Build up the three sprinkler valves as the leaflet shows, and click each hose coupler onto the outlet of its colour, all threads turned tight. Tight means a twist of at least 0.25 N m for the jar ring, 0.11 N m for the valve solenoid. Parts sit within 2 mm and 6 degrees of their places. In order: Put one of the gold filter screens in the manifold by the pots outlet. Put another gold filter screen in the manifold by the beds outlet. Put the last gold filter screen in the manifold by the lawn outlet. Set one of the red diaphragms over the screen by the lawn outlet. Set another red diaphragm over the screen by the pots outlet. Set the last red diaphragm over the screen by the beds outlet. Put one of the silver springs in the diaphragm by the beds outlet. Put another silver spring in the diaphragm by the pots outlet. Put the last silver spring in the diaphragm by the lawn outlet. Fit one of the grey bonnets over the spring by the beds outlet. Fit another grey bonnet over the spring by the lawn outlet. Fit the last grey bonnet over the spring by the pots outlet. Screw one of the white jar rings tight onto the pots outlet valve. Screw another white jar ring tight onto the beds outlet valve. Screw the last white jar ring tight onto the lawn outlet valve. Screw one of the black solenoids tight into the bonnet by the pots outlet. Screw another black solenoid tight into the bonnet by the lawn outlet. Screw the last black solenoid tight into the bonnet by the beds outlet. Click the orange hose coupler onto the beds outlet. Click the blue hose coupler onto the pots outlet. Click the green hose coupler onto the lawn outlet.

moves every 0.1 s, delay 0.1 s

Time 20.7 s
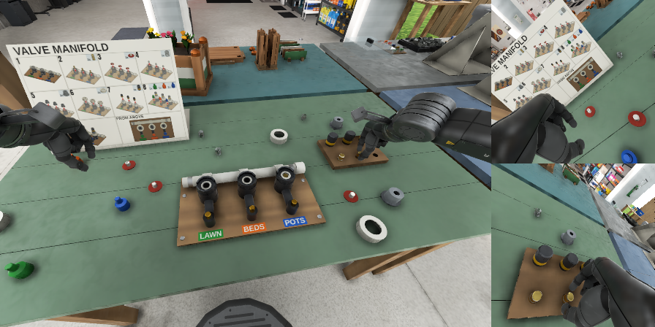C549 R586601351500600500530500595013t515527624i516566625m507544575r490540566l479539560e628544265 L410580322500600500510500400012t515472624i515435625m506456575r490460566l479461560e362548238 E494541

Rt500504500i500496500
Ri500495500
Rt500503500i500495500
Rt499503500i500495500
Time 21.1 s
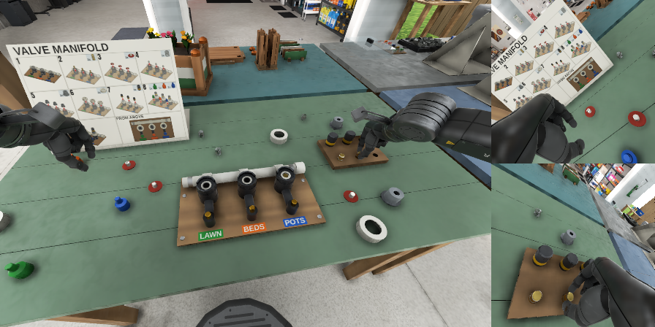C549 R586601351500600500530500595005t515532624i516560626m507544575r490540566l479539560e628544265 L410580322500600500510500400012t515472624i515435625m506456575r490460566l479461560e362548238 E494541

Rt500499500i500499500
Rt500503499i501495498m500500499r500500499l500500499
Rt501508498i502491497m500500497r500500497l500500497
R500498499t501510497
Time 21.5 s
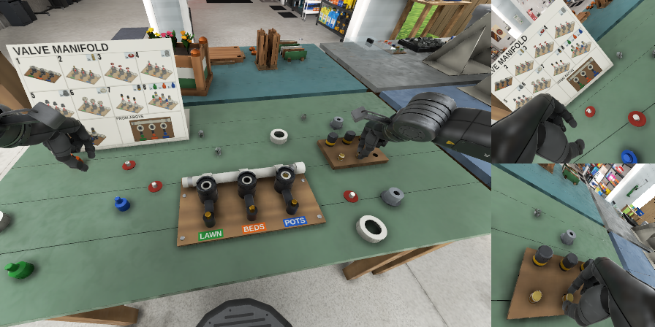C549 R586601351500600500530500595004t515532624i516557625m507544574r490540565l479539559e628544265 L410580322500600500510500400012t515472624i515435625m506456575r490460566l479461560e362548238 E494541

R499490499t501510497i501491497m500500497r500500497
R496480498m500500497r500500497l501501498
R484472494500499499500m500500497l501501498
R469470489500498499500m500500497r500500497l501501498
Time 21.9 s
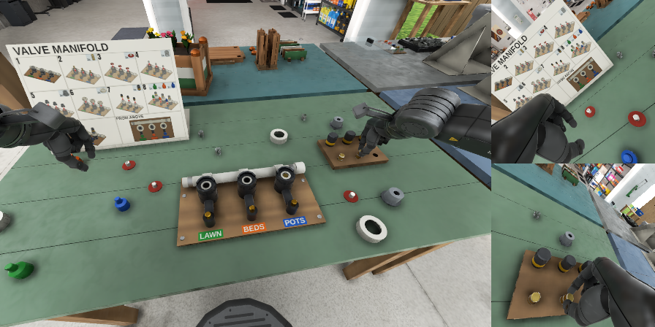C549 R586597351499600500530500595002t515533624i516557625m507544571r490540562l479539556e628543264 L410580322500600500510500400012t515472624i515435625m506456575r490460566l479461560e362548238 E494541

R458470485500497500500m500500497l500500498e491483512
R454471483500497500500m500500497r500501497l500500498
R450474481500497500500
R449479481499496500500m500500497r500501498l500501498
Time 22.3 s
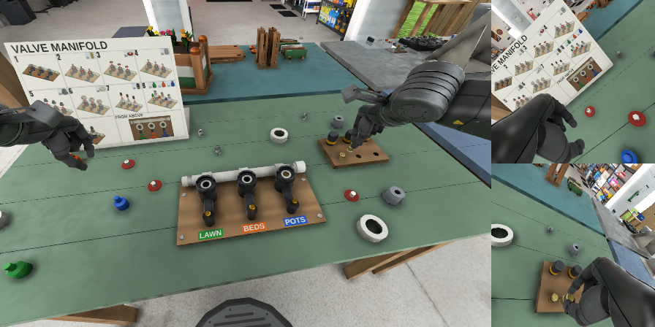C549 R568583344500600501526499596003t515533624i516557625m507544567r490541558l479540553e623534271 L410579321500600500510500400012t515472624i515435625m506456575r490460566l479461560e362548238 E494541

R447485480499496500500
R447490480500496500500e474477525
R446495480500496500500m500501498r500501499l500501499
R445497480500496500500
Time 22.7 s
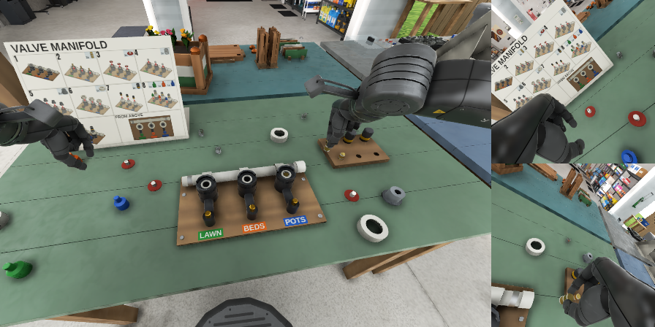C549 R549578337501600500522500598003t515533624i516557625m507544564r490541557l478541552e615528279 L410579321500600500510500400012t515472624i515435625m506456575r490460566l479461560e362548238 E494541

R444500479499496501500
R445501479500496501500e457482527
R446503479500496501500
R447504480500497500500
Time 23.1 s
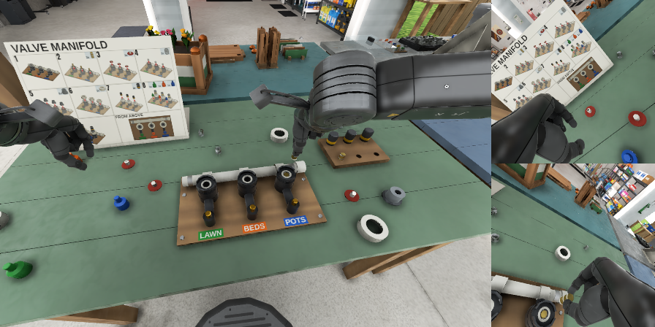C549 R523578328500600500515500599003t515533624i516557625m507545563r490542556l478542551e595518293 L410579321500600500510500400012t515472624i515435625m506456575r490460566l479461560e363548238 E494541

R450505481500497500500
R454506482
R469509487500498501500
R482510492
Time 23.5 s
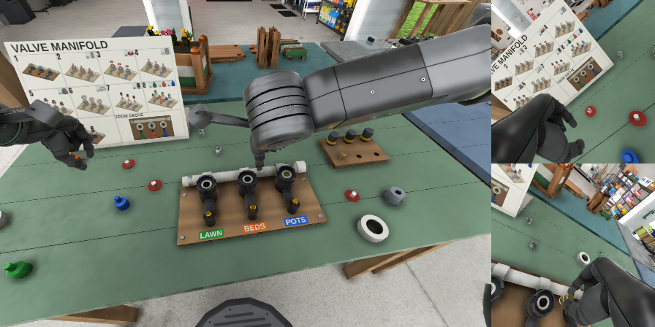C549 R505581322501600500512500599003t515533624i516557625m507545563r490542556l478542551e580516300 L410579321500600500510500400012t515472624i515435625m506456575r490460566l479461560e363548238 E494541

R494507497
hold
hold
R501499499
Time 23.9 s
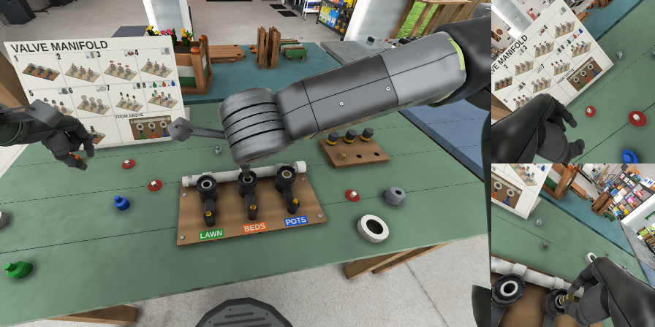C549 R500584320500600500511500599003t515533624i516557625m507545563r490542556l478542551e574517302 L410579321500600500510500400012t515472624i515435625m506456575r490460566l479461560e363548238 E494541

hold
hold
R502499499
R503499499
hold
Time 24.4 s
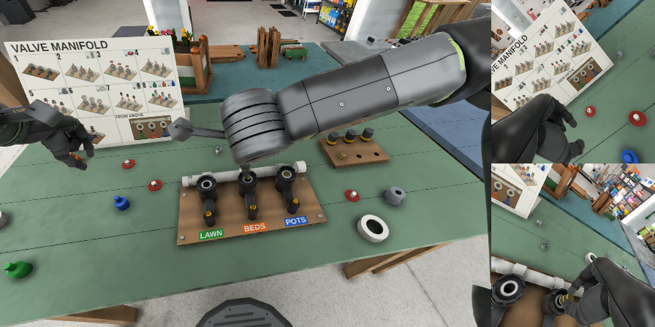C549 R500584320500600500511500599003t515533624i516557625m507545563r490542556l478542551e574517302 L410579321500600500510500400012t515472624i515435625m506456575r490460566l479461560e363548238 E494541

hold
hold
R501503500500500499500
R501506500501500498500e495498501
R501508500
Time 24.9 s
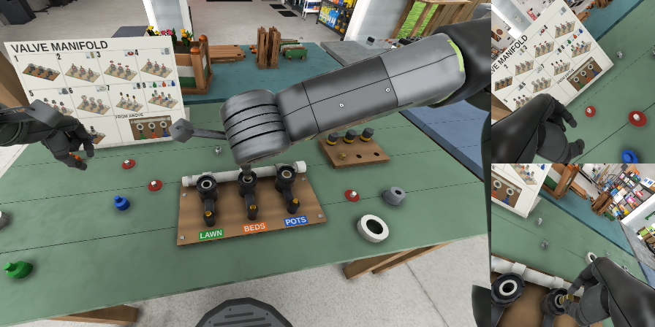C549 R501585320502600500511499599003t515533624i516557625m507545563r490542556l478542551e574517302 L410579321500600500510500400012t515472624i515435625m506456575r490460566l479461560e363548238 E494541

R500508499
R501508499
R501508499
R501508499
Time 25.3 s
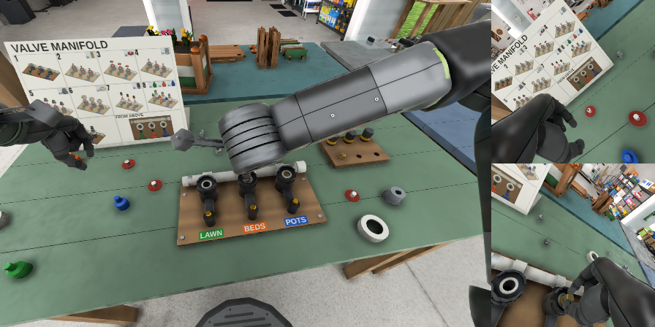C549 R501588320502600501511499599003t515533624i516557625m507545563r490542556l478542551e573518303 L410579321500600500510500400012t515472624i515435625m506456575r490460566l479461560e363548238 E494541

R501507499
hold
hold
hold
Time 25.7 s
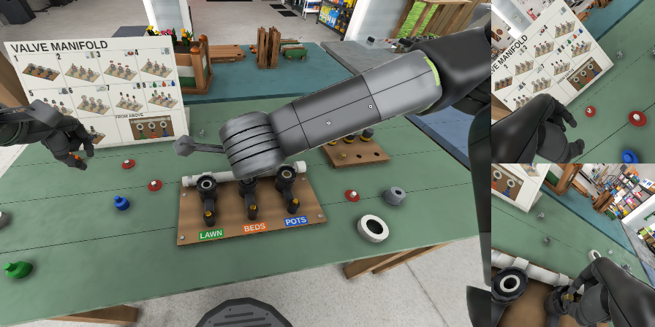C549 R501591320502600501511499599003t515533624i516557625m507545563r490542556l478542551e572519304 L410579321500600500510500400012t515472624i515435625m506456575r490460566l479461560e363548238 E494541

Rt501504499i501495499
Rt500499500i500499500
Ri500501500
Rt500498500i500502500
Rt500497500i500503500
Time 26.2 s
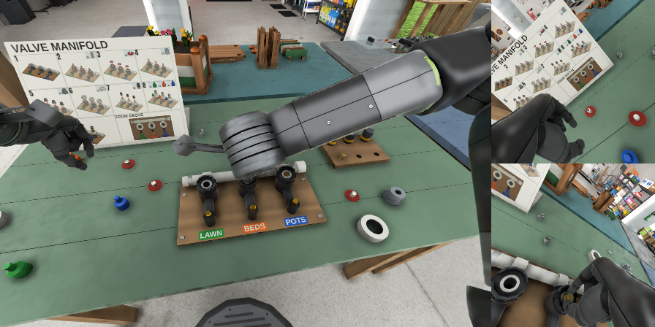C549 R501591320502600501511499599004t515533624i516558626m507545563r490542556l478542551e572519304 L410579321500600500510500400012t515472624i515435625m506456575r490460566l479461560e363548238 E494541

hold
Ri499503500
Rt500497501
Rt500496501i499503500
